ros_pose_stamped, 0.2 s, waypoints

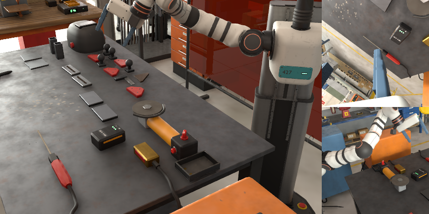R 290 -607 353, 7 -48 -87, -2 87 -49, 96. Camera 1432 -191 776, -84 -21 -50, -24 97 -2
pose: {position: {x: 0.2896, y: -0.6073, z: 0.3527}, orientation: {x: -0.016, y: 0.968, z: -0.250, w: 0.032}}
gripper: {position: 0.0960}

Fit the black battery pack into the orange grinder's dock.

pose: {position: {x: 0.2987, y: -0.6368, z: 0.2987}, orientation: {x: 0.097, y: 0.972, z: -0.200, w: 0.081}}
